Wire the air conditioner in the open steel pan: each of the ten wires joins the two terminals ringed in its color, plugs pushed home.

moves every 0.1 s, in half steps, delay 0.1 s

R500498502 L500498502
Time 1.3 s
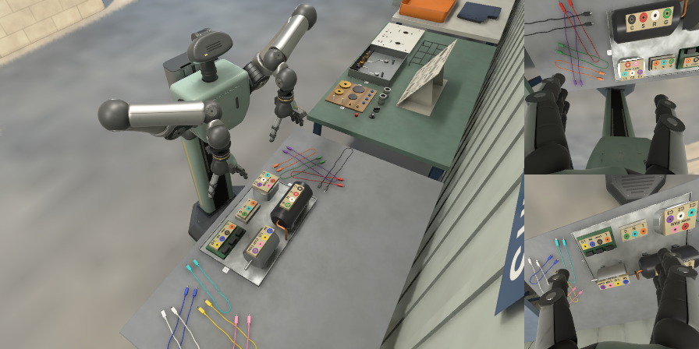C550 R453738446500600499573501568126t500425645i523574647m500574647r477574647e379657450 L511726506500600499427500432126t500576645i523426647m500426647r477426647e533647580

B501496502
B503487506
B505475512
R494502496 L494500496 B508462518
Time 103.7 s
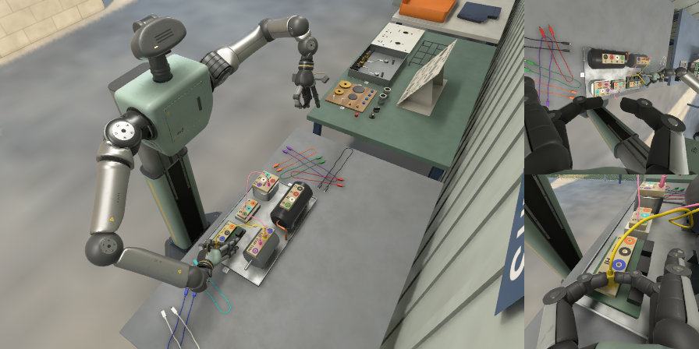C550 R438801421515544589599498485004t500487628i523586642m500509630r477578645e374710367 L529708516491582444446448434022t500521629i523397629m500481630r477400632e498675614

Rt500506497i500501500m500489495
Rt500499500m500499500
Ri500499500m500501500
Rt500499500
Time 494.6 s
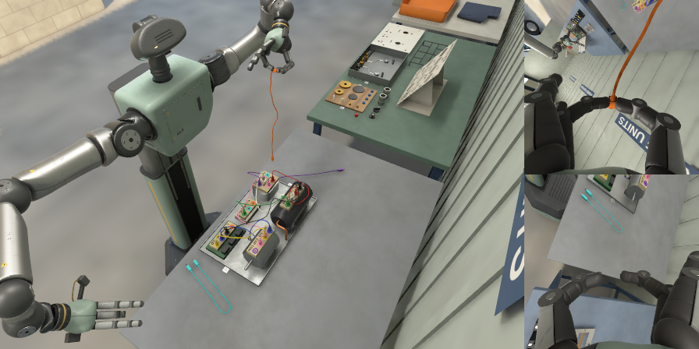C550 R386732329549582529587454485022t500480629i523603629m500519631r477602629e329663378 L498651489483546413588547508006t500514628i523423645m500490631r477422645e502670609

L440502395505492524500
L438506389507492524500
L437510385507490526500
L435510386508490528500e553452377
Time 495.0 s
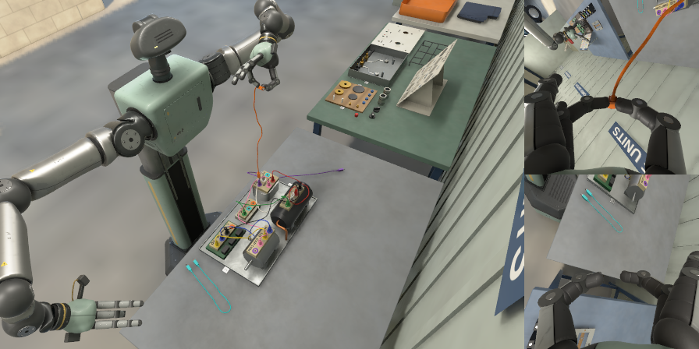C550 R386732329549582529587454485022t500480629i523603629m500519631r477602629e329663378 L486652468481547414579559515006t500514628i523423645m500490631r477422645e513662595

L435510388508490528500e539452372
L435510388508490528500e528454362
L435512388510488529500e518460359
L437514387510488529500e506468359
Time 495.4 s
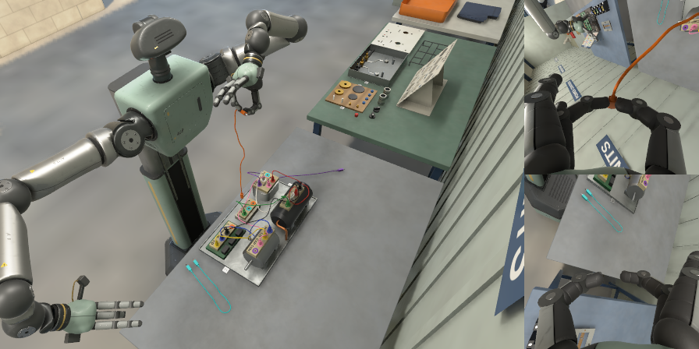C550 R386732329549582529587454485022t500480629i523603629m500519631r477602629e329663378 L473654442477548416564573524006t500514628i523423645m500490631r477422645e523652566

L437518385510488529500e496478360
L442522389510488529500e486486367
L442526391510488529500e479494373
L442532393510488529500
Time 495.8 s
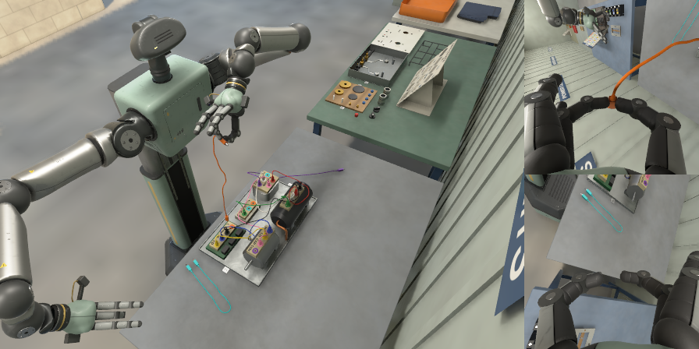C550 R386732328549582529587454485022t500480629i523603629m500519631r477602629e328662378 L457659414472550418541584537006t500514628i523423645m500490631r477422645e521645530

L444538395510488527500
L444542395512488529500
L448542399512488527500e456524394
L448546403512486527500e452526403
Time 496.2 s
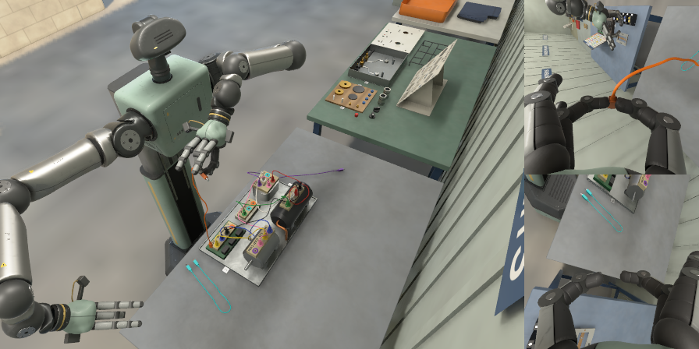C550 R386732328549582529587454485022t500480629i523603629m500519631r477602629e328662378 L445668390468551420519586547006t500514628i523423645m500490631r477422645e513649505

L453548411509488525500e451530413
L455550416509490525500
L462550424509490524500
L480532457505492514500
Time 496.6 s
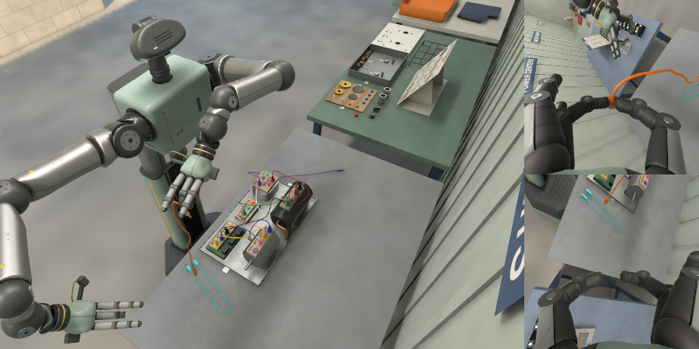C550 R386732328549582529587454485022t500480629i523603629m500519631r477602629e328662379 L435679371465551422499583555006t500514628i523423645m500490631r477422645e503656488

L495510488
Lt500488492m500519487
L504496508t500492495i500501501m500514492r500502501
Lt500494496m500510494
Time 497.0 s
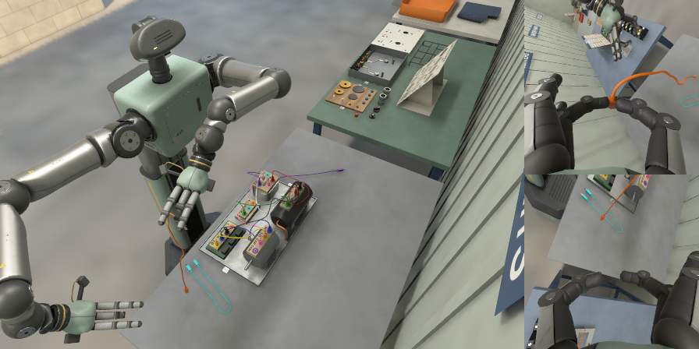C550 R386732329549582529587454485022t500480629i523603629m500519631r477602629e328662379 L434680369465551421496583555006t500514628i523423645m500490631r477422645e502658486

Lr500501500
L498502498
L485522477504498508500t500494497i500499500r500499500
L469544454509494516500
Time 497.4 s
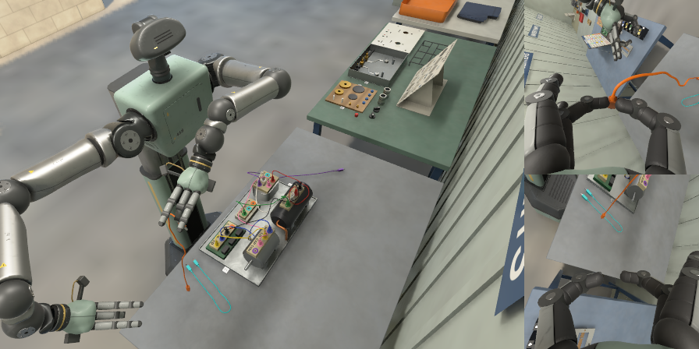C550 R386732328549582530587454485022t500480629i523603629m500519631r477602629e328662379 L434681368465551421496583556006t500514628i523424646m500490631r477424645e502658486

L463556452509492520500e459538456
L466558462507492518500
L473554482507492518500t500493496i500499499m500513493
L474550497509492518500t500494496m500511494
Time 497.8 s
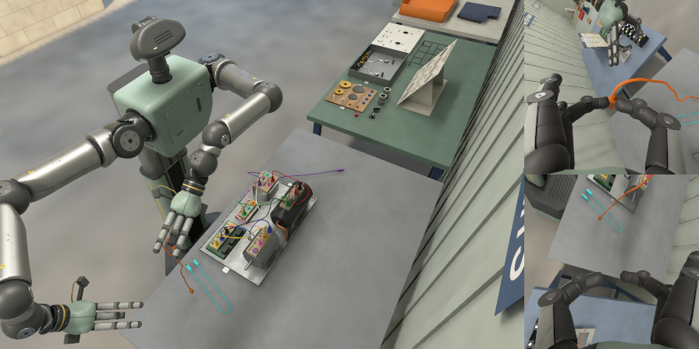C550 R386732328549582530587454485022t500480629i523603629m500519631r477602629e328662379 L426695357462551423480576561006t500514628i523422646m500490631r477423646e494668477

L476548509509492516500i500500499
L475550519509492516500t500494497
L478548535509494516500
L483548549509494516500e523542513
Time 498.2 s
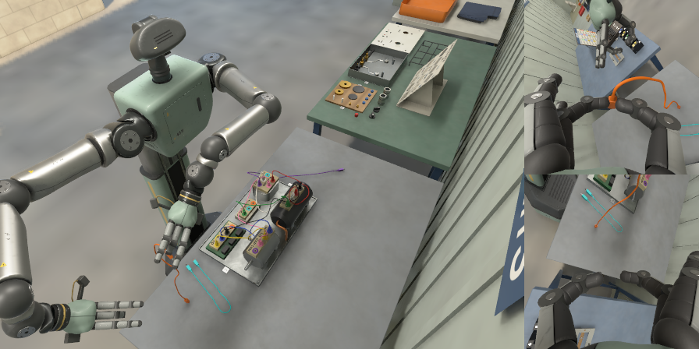C550 R386732329549582529587454485022t500480629i523603629m500519631r477602629e328662379 L422705359460552424469570564006t500514628i523422645m500490631r477423646e493675476

L492550563509492518500e531544524
L500548572509492518500
L511550582511492519500
L517550587513492521500
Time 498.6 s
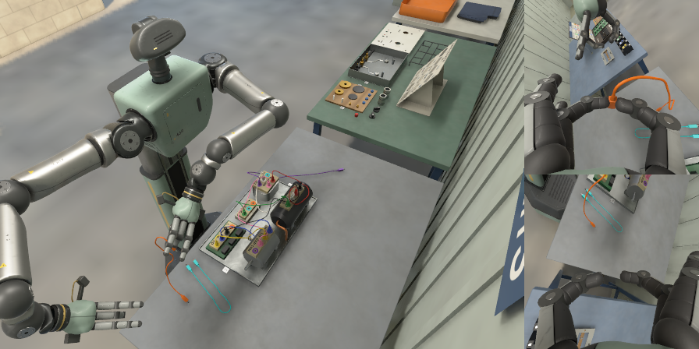C550 R386732328549582530587454485022t500480629i523603629m500519631r477602629e328663379 L421717375457551426455559567007t500514628i523422645m500490631r477423646e503689484

L519554589513492521500e543556558
L517550585513492519500t500493496m500513493
L521554585513492517500i500501501m500512493
L531562588513492519500t500494497m500510494
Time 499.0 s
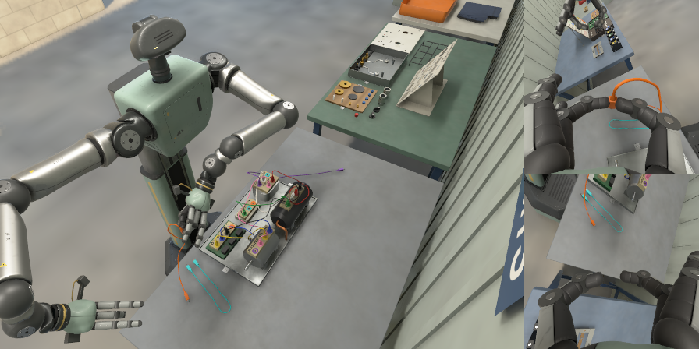C550 R386732329549582530587454485022t500480629i523603629m500519631r477602629e328662379 L425727391455552427443546568006t500514628i523422645m500490631r477423646e510698494

L543566590513492521500e538558596
L551568591513492521500e534550604
L551570587513492519500e526546607
L547574581513492517500i500499500
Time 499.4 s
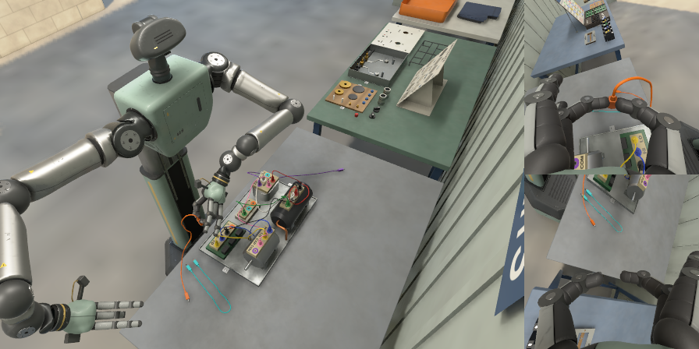C550 R386732329549582530587454485022t500480629i523603629m500519631r477602629e328663378 L436744412451552430432528568007t500514628i523423646m500490631r477423646e519713521

L542576572511492515500
L538584566511494513500
L535590558511494513500
L531590550509494514500e490528567
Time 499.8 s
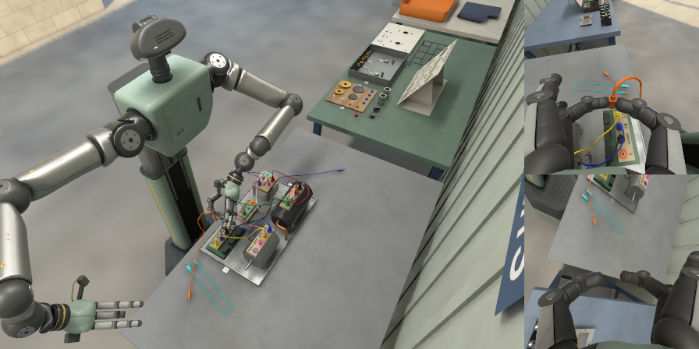C550 R386732329549582530587454485022t500480629i523603629m500519631r477602629e328663378 L443760425450552431427516566006t500514628i523422645m500490631r477423646e520720538

L527584547507496510500
L524576543504496508500
L520564535504496506500
L516554527504498506500
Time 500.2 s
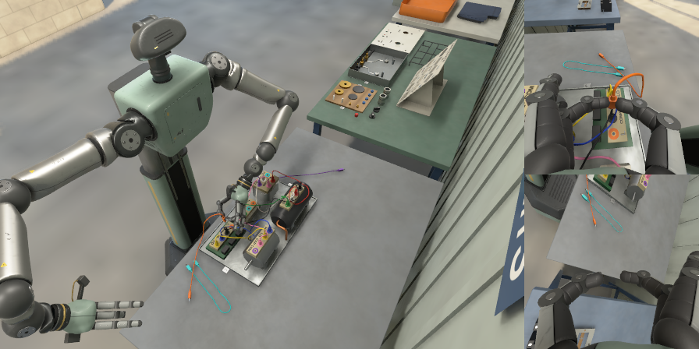C550 R386732329549582530587454485022t500480629i523603629m500519631r477602629e329663378 L450780435448551432423507564006t500514628i523422645m500490631r477423646e516727553

L509548518504498504500
L503546510
L500540506500500502500e492512494
L500530504
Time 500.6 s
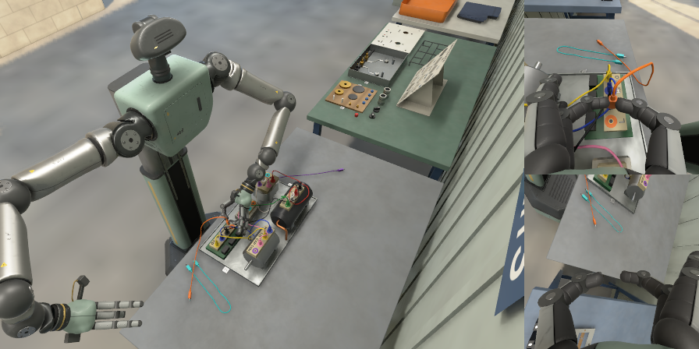C550 R386732329549582530587454485022t500480629i523603629m500519631r477602629e329663378 L451789437447551432423504563006t500514628i523422645m500490631r477423646e514730555

L500516502
hold
Lm500511493
L500500504
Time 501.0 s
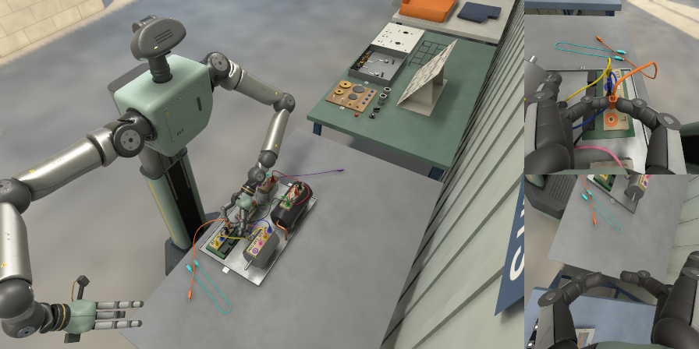C550 R386732329549582530587454485022t500480629i523603629m500519631r477602629e329663378 L451792437447551432423504563006t500514628i523422645m500490631r477423646e513731554

hold
hold
hold
L504502506t500491495i500499499m500516490r500499499
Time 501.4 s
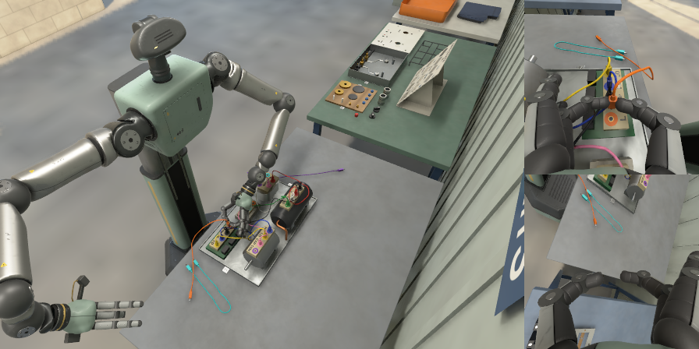C550 R386732329549582530587454485022t500480629i523603629m500519631r477602629e329663378 L451792437447551432423504563006t500514628i523422645m500490631r477423646e513731554

L509506512498500502500t500489494i500500499m500518488
L509506514496500504500
L509508514
L505512510498500502500
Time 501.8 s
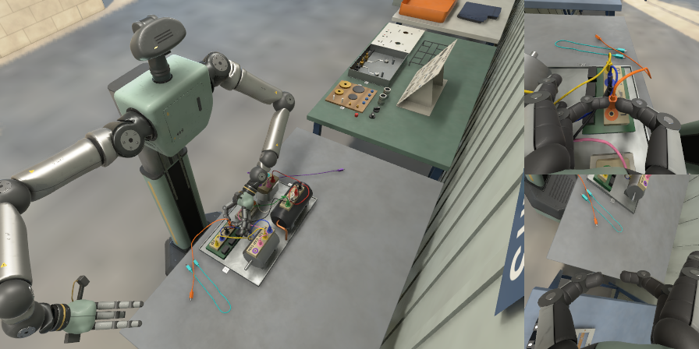C550 R386732329549582530587454485022t500480629i523603629m500519631r477602629e329663378 L453793439447550432422503563006t500514628i523422645m500490631r477422645e513731556

L502516506
L500514504
L500512502
L500512502t500488493m500520486
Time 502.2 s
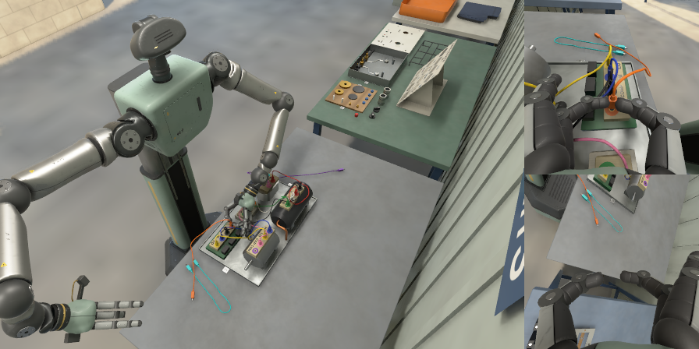C550 R386732329549582530587454485022t500480629i523603629m500519631r477602629e329663378 L454796440446549431422503563006t500514628i523422645m500490631r477422645e512732557

L500514504t500486491m500523483
L500520504t500484490m500526480
L500522502t500482488m500529477
L502522502500500500500t500480486m500531473
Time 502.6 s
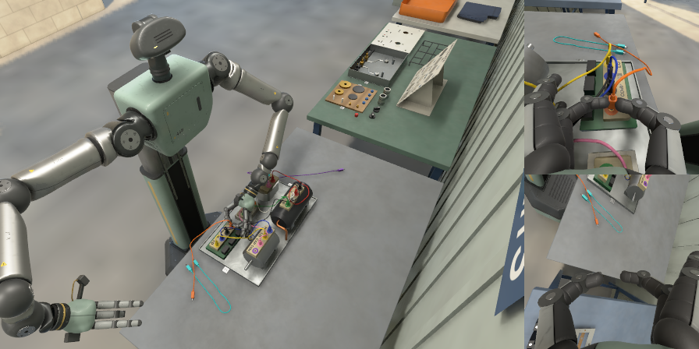C550 R386732329549582529587454485022t500480629i523603629m500519631r477602629e329663378 L453798440446549431422503563006t500514628i523422645m500490631r477422645e511733557

Lt500478484i500500501m500533470
Lr500501500
hold
Li500501500
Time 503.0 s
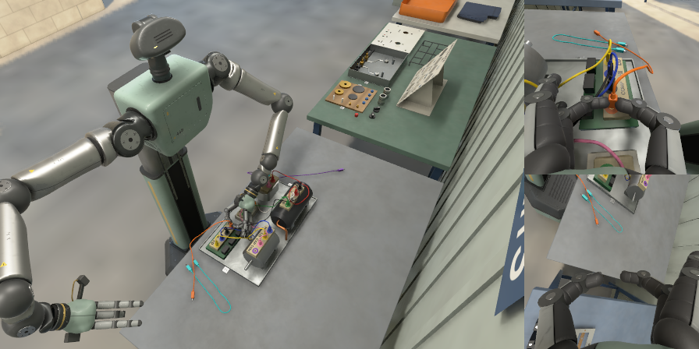C550 R386732329549582529587454485022t500480629i523603629m500519631r477602629e329663378 L454799440446549431422503563006t500514628i523422645m500490631r477423645e511733557

L500506502t500479485m500532472
L500500502t500481487m500530476
L498496502t500483489m500528479
L494496506m500527480
